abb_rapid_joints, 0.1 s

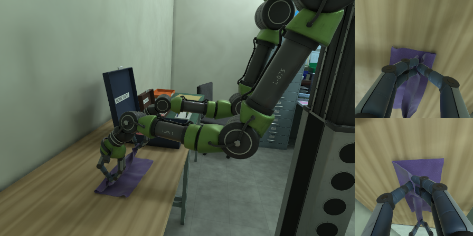R joints -6 6 89 -1 -45 -164, 607 -139 902, 17 19 -97, -98 11 -15, 0, tips 0 -6 145, 12 3 147, -12 0 146. L joints -14 13 79 -15 -51 -157, 619 110 889, 6 0 -100, 100 6 6, 0, tips 0 15 143, 12 1 145, -12 2 144. Torso joints 745. Base. Camera 291 768 1356, 14 -94 -31, -99 -16 5
T_ROB_R: MoveAbsJ [-6.4,5.9,88.7,-0.6,-44.6,-163.6], vmax, fine, tool0;
T_ROB_R: g_MoveTo 0.0;
T_ROB_R: Set_thumb [0.0,-6.2,145.4];
T_ROB_R: Set_index [11.5,2.7,146.9];
T_ROB_R: Set_middle [-11.5,0.2,146.1];
T_ROB_L: MoveAbsJ [-14.2,13.5,79.0,-15.1,-51.4,-157.4], vmax, fine, tool0;
T_ROB_L: g_MoveTo 0.0;
T_ROB_L: Set_thumb [0.0,14.9,142.6];
T_ROB_L: Set_index [11.5,1.4,144.8];
T_ROB_L: Set_middle [-11.5,1.8,143.9];
Set_torso [745.4];
Set_base [0.0,0.0,0.0];

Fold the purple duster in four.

T_ROB_R: MoveAbsJ [-6.6,3.9,88.6,-1.1,-41.7,-163.2], vmax, fine, tool0;
T_ROB_R: g_MoveTo 0.3;
T_ROB_R: Set_thumb [0.0,24.4,125.4];
T_ROB_R: Set_index [11.5,-22.5,132.4];
T_ROB_R: Set_middle [-11.5,-23.1,131.8];
T_ROB_L: MoveAbsJ [-14.5,12.3,78.7,-15.6,-50.0,-156.6], vmax, fine, tool0;
T_ROB_L: Set_thumb [0.0,-9.0,129.6];
T_ROB_L: Set_index [11.5,21.1,132.7];
T_ROB_L: Set_middle [-11.5,19.1,133.4];
Set_base [-0.1,0.1,0.0];
